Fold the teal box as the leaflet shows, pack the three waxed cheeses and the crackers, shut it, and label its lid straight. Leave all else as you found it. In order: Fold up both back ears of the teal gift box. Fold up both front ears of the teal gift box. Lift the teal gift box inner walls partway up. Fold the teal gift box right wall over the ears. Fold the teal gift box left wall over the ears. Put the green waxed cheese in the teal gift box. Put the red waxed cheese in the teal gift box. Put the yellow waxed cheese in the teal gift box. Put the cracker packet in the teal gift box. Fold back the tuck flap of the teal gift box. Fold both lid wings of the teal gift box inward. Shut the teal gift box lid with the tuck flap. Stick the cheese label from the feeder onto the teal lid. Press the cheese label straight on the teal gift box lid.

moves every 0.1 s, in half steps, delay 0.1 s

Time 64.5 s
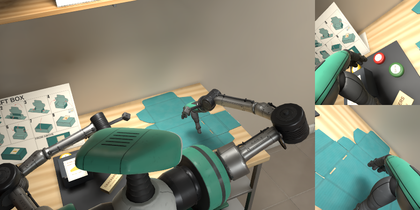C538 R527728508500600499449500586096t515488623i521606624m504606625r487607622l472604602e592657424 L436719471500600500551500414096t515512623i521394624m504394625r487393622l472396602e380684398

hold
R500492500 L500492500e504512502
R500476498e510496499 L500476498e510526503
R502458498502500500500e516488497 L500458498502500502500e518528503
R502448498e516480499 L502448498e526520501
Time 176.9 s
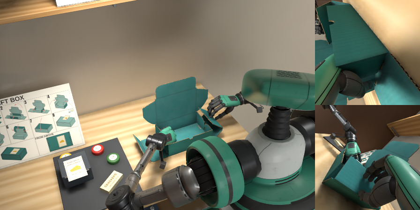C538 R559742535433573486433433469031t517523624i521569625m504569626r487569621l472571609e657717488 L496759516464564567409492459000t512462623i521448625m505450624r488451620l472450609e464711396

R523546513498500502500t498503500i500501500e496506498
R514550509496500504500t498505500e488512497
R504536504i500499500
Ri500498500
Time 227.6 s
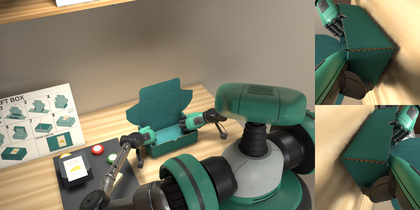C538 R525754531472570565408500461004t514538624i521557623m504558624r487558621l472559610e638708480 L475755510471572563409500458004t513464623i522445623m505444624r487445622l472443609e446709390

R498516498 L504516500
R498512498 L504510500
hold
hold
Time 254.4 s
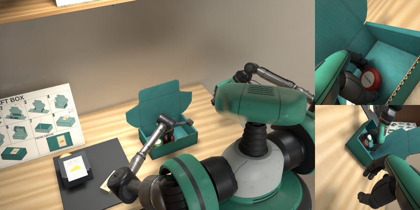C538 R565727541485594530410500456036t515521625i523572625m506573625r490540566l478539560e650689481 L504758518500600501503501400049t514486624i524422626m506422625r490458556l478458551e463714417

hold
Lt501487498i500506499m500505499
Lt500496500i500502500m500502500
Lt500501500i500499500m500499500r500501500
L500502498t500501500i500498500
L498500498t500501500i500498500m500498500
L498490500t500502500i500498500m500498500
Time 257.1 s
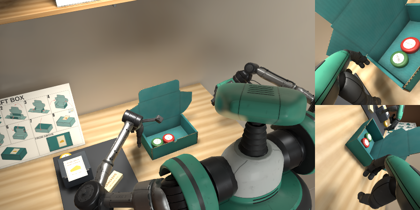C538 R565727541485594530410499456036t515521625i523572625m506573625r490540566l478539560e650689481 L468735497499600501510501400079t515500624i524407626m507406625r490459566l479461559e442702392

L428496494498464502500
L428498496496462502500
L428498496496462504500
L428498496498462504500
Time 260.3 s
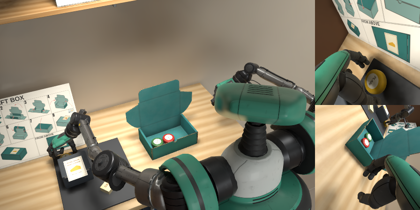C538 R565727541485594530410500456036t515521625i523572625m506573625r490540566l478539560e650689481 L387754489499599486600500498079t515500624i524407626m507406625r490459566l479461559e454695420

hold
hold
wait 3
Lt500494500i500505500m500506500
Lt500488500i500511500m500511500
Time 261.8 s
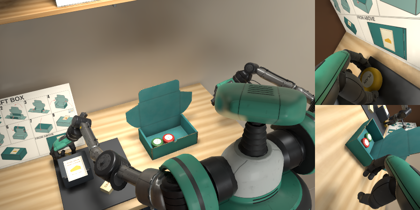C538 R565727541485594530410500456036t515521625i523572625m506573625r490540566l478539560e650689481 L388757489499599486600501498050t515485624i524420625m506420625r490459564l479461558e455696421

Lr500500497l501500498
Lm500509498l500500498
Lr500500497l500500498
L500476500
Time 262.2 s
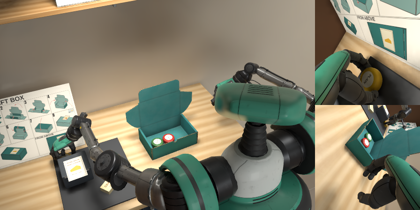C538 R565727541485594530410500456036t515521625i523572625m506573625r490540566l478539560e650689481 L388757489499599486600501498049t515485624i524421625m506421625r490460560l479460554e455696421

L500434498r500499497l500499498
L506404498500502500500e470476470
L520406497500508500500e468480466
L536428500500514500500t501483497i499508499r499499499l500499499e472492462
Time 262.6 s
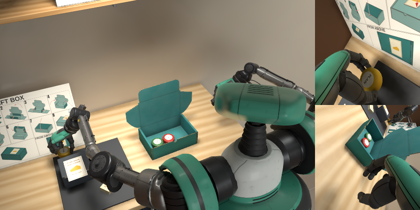C538 R565727541485594530410499456036t515521625i523572625m506573625r490540566l478539560e650689481 L388744489498599486600501497049t515486625i524421625m506421625r490459557l479459552e451694417

L552450503500522500500
L568472504498530500500
L582488505498534500500
L588498503498538498500
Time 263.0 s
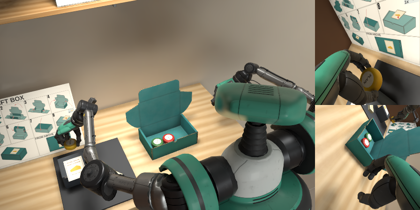C538 R565727541485594530410499456036t515521625i523572625m506573625r490540566l478539560e650689481 L399734490495599487598502480049t515485624i523421625m506421625r490458556l478458551e446694409

L592500503498538498500
L592500505498538498500
L592500507500538498500e491506473
L590502505500540498500
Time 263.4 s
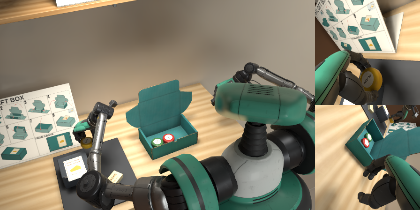C538 R565727541485594530410499456036t515521625i523572625m506573625r490540566l478539560e650689481 L417734491493599488589501455049t515485624i523421625m506421625r490458556l478458551e444698401

L590502505498540500500
L590502505498538500500
L592500505500538498500
L590500505500538498500
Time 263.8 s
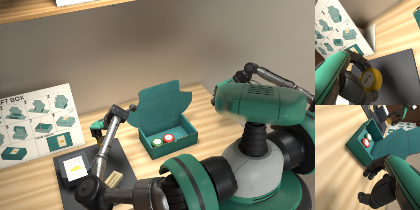C538 R565727541485594530410500456036t515521625i523572625m506573625r490540566l478539560e650689481 L435734493489599490574502433049t515485624i523421625m506421625r490458556l478458551e443699397

L588500505500538498500t500484497i500508499r500499499
L588498505498538498500
L588500505498538500500e502502504
L588500507500536500500e503502510
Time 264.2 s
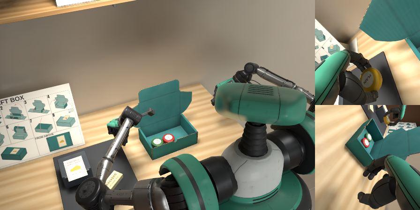C538 R565727541485594530410500456036t515521625i523572625m506573625r490540566l478539560e650689481 L453734494488599493554501416049t514485624i524421625m506421625r490457556l478458551e443701396

L590500511500532500500e509506519
L589500519500526498500
L590502529500520498500
L592504539500512498500
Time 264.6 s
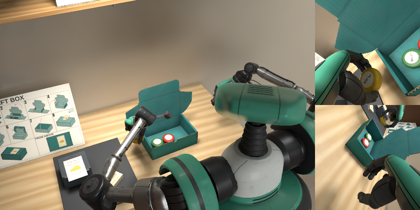C538 R565727541485594530410500456036t515521625i523572625m506573625r490540566l478539560e650689481 L471734498486599496535501406049t514485624i524421625m506421625r490457556l478458551e445702400

L595506547
L597506554
L599506554e560504578
L597506554e564498574
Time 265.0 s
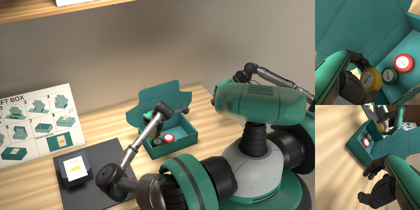C538 R565727541485594530410500456036t515521625i523572625m506573625r490540566l478539560e650689481 L491736508487599496531500405049t514485624i524421625m506421625r490457556l478458551e455706414

L597506554e570496570
L599506556
L599506556
L578504542
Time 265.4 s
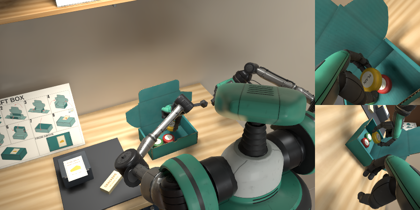C538 R565727541485594530410500456036t515521625i523572625m506573625r490540566l478539560e650689481 L511737519487599496531500405049t514485624i524421625m506421625r490457556l478458551e469705429

L541500522t502483498i499508499
hold
hold
hold
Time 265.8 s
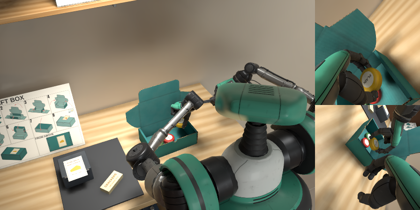C538 R565727541485594530410499456036t515521625i523572625m506573625r490540566l478539560e650689481 L519737523486599496531501405049t514485624i524421625m506421625r490457556l478458551e478704435

hold
L498538504
L498576508
L496592506
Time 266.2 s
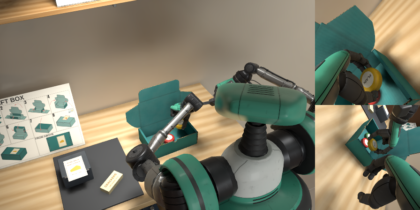C538 R565727541485594530410499456036t515521625i523572625m506573625r490540566l478539560e650689481 L518742524486599496531501405049t515485624i524421625m506421625r490457556l478458551e478705435

L498576504e507520490
L500558500
L500540500
L502522498
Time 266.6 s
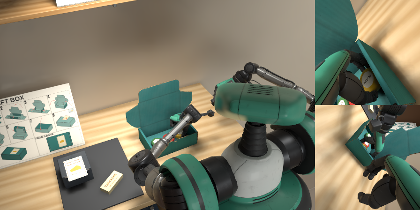C538 R565727541485594530410500456036t515521625i523572625m506573625r490540566l478539560e650689481 L518757524486599496531501405049t515485624i524421625m506421625r490457556l478458551e480710433

L500508500
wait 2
Lt502487499i499506500m500506499
L500504498t501496500i500502500m500502500
Lt500501500i500499500m500499500
L500502498t500501500i500499500m500499500
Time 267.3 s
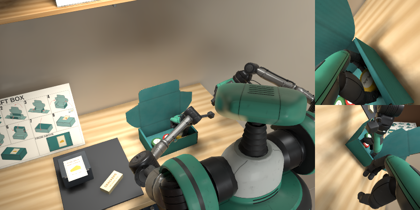C538 R565727541485594530410500456036t515521625i523572625m506573625r490540566l478539560e650689481 L518758524486599497531501405050t514486624i524421625m506421625r490457556l478458551e481711432

L500494500t500502500i500498500m500498500
L498480498t500502500i500498500m500498500
L500456498t500505500i500495500m500495500r500501501l500501501
L502434494t501508500i500492500m500492500r500501502l500500503
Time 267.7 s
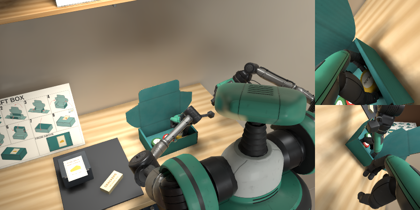C538 R565727541485594530410499456036t515521625i523572625m506573625r490540566l478539560e650689481 L518757524486599497531501405055t514489624i524419625m506419625r490457556l478458551e480710432

L504414494r500502506l501502505
L502408492r500501504l500501503e489466513
L502438494l501502503
L500474498r500500502l501501503
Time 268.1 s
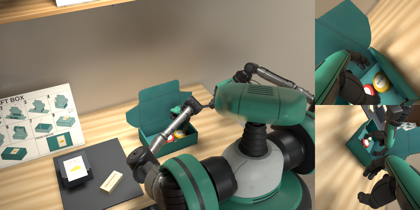C538 R565727541485594530410499456036t515521625i523572625m506573625r490540566l478539560e650689481 L519741523487599497531501405070t515496624i524411625m506411625r490459561l478460556e478706434

Ll501501503
Lr500500502
L492500496t500499500r500500503l500500502
L459498476t500495500i500502500m500502500l500500501
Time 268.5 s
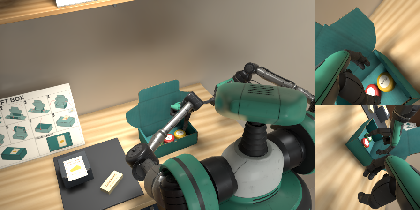C538 R565727541485594530410499456036t515521625i523572625m506573625r490540566l478539560e650689481 L519738523487599497531501405071t515497624i524411625m506411625r490459563l479461559e478704435

L422496456t500498500i500501500m500501500r500500502
L401492442t500495500i500503500m500503500
L397492440t500501500i499500500m500500501e418502431
L399492442i500499500m500499500e420496427
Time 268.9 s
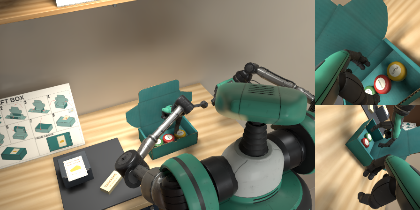C538 R565727541485594530410499456036t515521625i523572625m506573625r490540566l478539560e650689481 L506737516487599497531501405066t515493624i524412625m506412625r490460566l478461560e467706427

L399494442i500499500m500499500e428492424
L401494442e434492420
L403492442498498500500
L409496439500494500500
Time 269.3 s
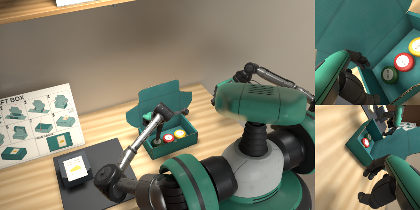C538 R565727541485594530410499456036t515521625i523572625m506573625r490540566l478539560e650689481 L485736504487599497531502405067t515494624i524412625m506412626r490460566l478461560e452705411

L415496437500486498500
L428502432502478496500
L436504430502472496500
L444506427502466496500
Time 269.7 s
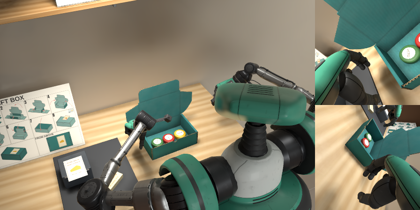C538 R565727541485594530410499456036t515521625i523572625m506573625r490540566l478539560e650689481 L468735491489599497540502408067t515494624i524412625m506412626r490460566l478461560e443703394

L448506427502462494500
L448508425504462494500e482472429
L448508425504462494500
L448506425502462494500
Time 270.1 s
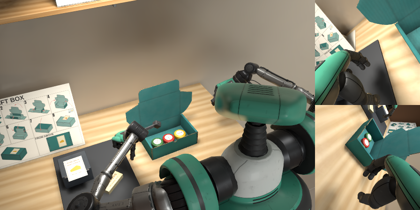C538 R565727541485594530410499456036t515521625i523572625m506573625r490540566l478539560e650689481 L457737476493600498561503421067t515494624i524412625m506412626r490460566l478461560e439699379

L450506427502462494500
L450506427504462494500
L454506429504464494500
L469504454500478496500
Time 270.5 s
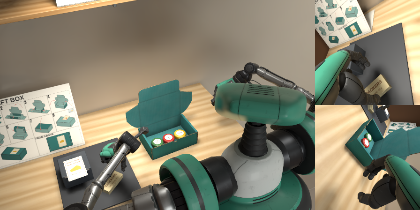C538 R565727541485594530410499456036t515521625i523572625m506573625r490540566l478539560e650689481 L446738461497600500580502440067t515494624i524412625m506412626r490460566l478461560e437691364

hold
L498500500
L500498502500500500500
hold
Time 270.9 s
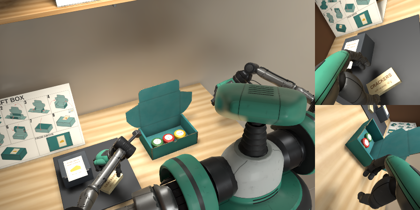C538 R565727541485594530410499456036t515521625i523572625m506573625r490540566l478539560e650689481 L442739455499600500586501449067t515494624i524412625m506412626r490460566l478461560e437686359

hold
L498528502500496500500
L494558504500492500500
L494572504500492500500
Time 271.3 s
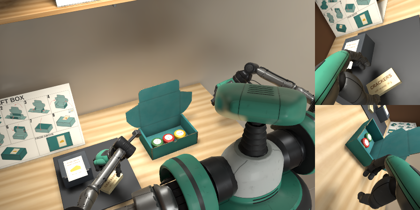C538 R565727541485594530410500456036t515521625i523572625m506573625r490540566l478539560e650689481 L442740455499600501586501450067t515494624i524412625m506412626r490460566l478461560e438687360

L498564502
L500552500
L500542498
L500524500
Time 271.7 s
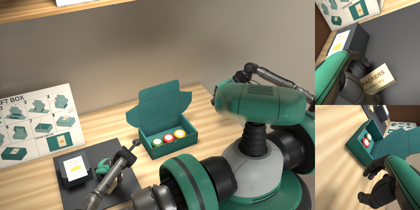C538 R565727541485594530410500456036t515521625i523572625m506573625r490540566l478539560e650689481 L441754455499600500588501453067t515494624i524412625m506412626r490460566l478461560e439692361

hold
hold
hold
Lt500494500i500505500m500506500
Lt500489500i500511500m500511500
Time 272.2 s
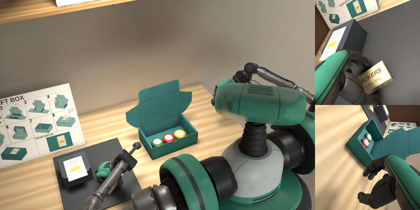C538 R565727541485594530410500456036t515521625i523572625m506573625r490540566l478539560e650689481 L442757455499600500588501452067t515494624i524412625m506412626r490460566l478461560e439694361

Lt500488500i500512500m500512500
Lt500489500i500512500m500512500
Lt500495500i500511500m500511500
Li500501499m500501499
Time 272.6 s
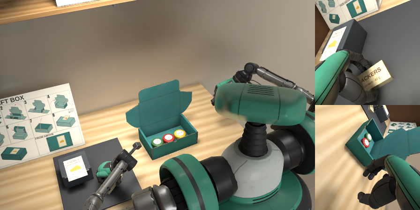C538 R565727541485594530410500456036t515521625i523572625m506573625r490540566l478539560e650689481 L442757455499600500588501452042t515483625i524425626m506425626r490460566l478461560e439694361

Lt501490498i499502499m500502498r500500497l501499498
Lt501483497i499504499m500504498
Lt501485497m500506498r500500497l501500497
Lt501485497i499510498m500510497r500500497l501500497
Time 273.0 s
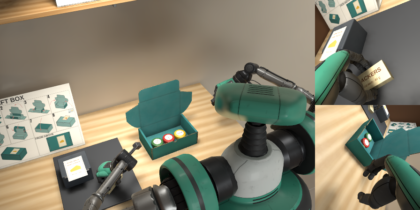C538 R565727541485594530410500456036t515521625i523572625m506573625r490540566l478539560e650689481 L441757455499600500588501452040t515481624i523425625m506426625r490459564l479460558e439694361

hold
Lt501485497m499509498r500500497l500500498
Lt501484497l500500498
L502478500r500499497l500500498
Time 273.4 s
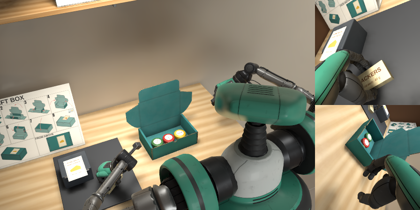C538 R565727541485594530410500456036t515521625i523572625m506573625r490540566l478539560e650689481 L441757455499600500588501453040t515481624i523427625m506427625r490460560l479461555e439694361

L502438502
L508416508500506500500r500499498l500499498
L517422521500512500500
L526442536500520500500
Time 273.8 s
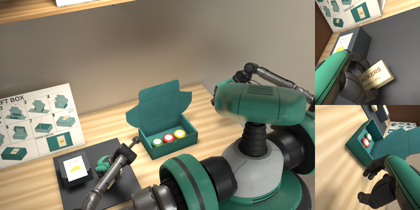C538 R565727541485594530410500456036t515521625i523572625m506573625r490540566l478539560e650689481 L442747456499600501587501451040t515481624i523427625m506427625r490459558l479460553e438691361

L533462548500526500500m500508498r500499499l500499499e498514536
L541476558500532500500
L545484563500536500500
L548488565500536500500
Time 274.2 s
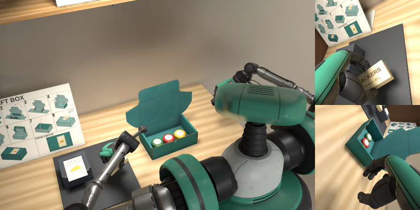C538 R565727541485594530410500456036t515521625i523572625m506573625r490540566l478539560e650689481 L448738465499600501578501437040t515481624i523427625m506427625r490458556l478459551e438693368

L546490565500536500500
L548490567500536500500
L546490567502538500500
L548490567502536500500
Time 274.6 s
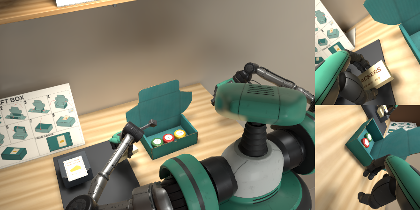C538 R565727541485594530410500456036t515521625i523572625m506573625r490540566l478539560e650689481 L458736479499600500559500419040t515481624i523427625m506427625r490458556l478459551e439699380

L550492565502534500500
L558494563500528500500e518510563
L567496560500522498500
L575500558502514498500
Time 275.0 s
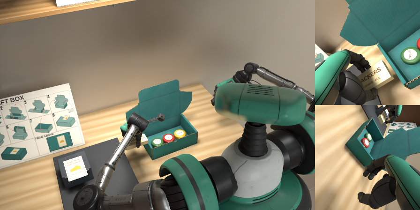C538 R565727541485594530410500456036t515521625i523572625m506573625r490540566l478539560e650689481 L469735492499600500538500408040t515481624i523427625m506427625r490458556l478459551e443703392

L583506557502508500500
L589508555
L593508555
L595508553e556506575
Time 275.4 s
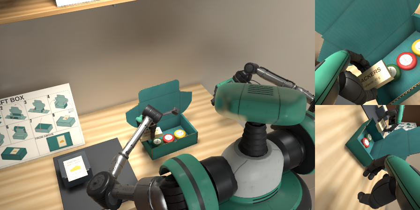C538 R565727541485594530410500456036t515521625i523572625m506573625r490540566l478539560e650689481 L485736504500600500531500405040t515481624i523427625m506427625r490458556l478459551e451706408

L595508553
L576506542t500484497i500508499r499499499
L539502522
hold
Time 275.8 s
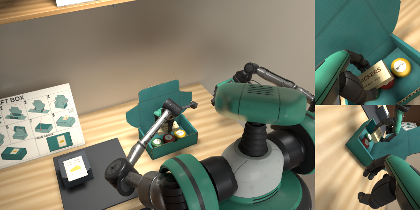C538 R565727541485594530410500456036t515521625i523572625m506573625r490540566l478539560e650689481 L504737515499600500531500405040t515481624i523427625m506427625r490458556l478459551e462707422

hold
hold
hold
L498530506
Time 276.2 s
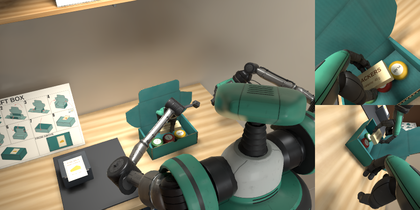C538 R565727541485594530410500456036t515521625i523572625m506573625r490540566l478539560e650689481 L505737516499600501531501405040t514481624i524427625m506427625r490457556l478459551e463707423

L495560510
L496570508500502498500
L496554504
L498540500
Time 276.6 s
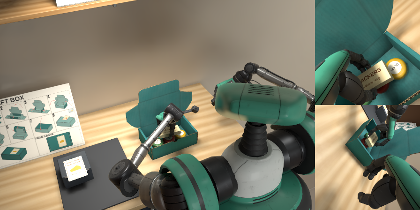C538 R565727541485594530410499456036t515521625i523572625m506573625r490540566l478539560e650689481 L504747517500600501531501405040t514481624i524427625m506427625r490457556l478459551e464710421

L500530498
L502516500
hold
hold
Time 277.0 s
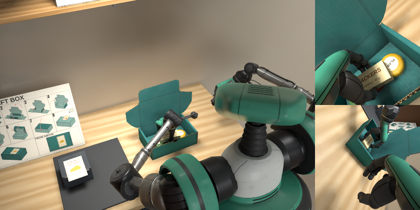C538 R565727541485594530410500456036t515521625i523572625m506573625r490540566l478539560e650689481 L504753517500600501530501405040t514481624i524427625m506427625r490457556l478459551e465713420

L500500500t501488498i499506499m500506498
Lt500496500i500502500m500502500
L500498500t500501500i500499500m500499500
L500494500t500501500i500499500m500499500
L500484498t500501500i500498500m500498500
L500468498t500502500i500498500m500498500e494484508
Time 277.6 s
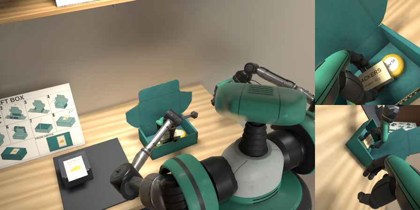C538 R565727541485594530410500456036t515521625i523572625m506573625r490540566l478539560e650689481 L504753517500600501530501405044t514484624i524425626m506425626r490457556l478459551e465713420

L502436494t500505500i500494500m500494500r500501501l500501501e489474511
L505414490t501507500i500492500m500492500r500501502l501502503e489468515
L505432490t501505500r500502506l501502505
Lr500501504
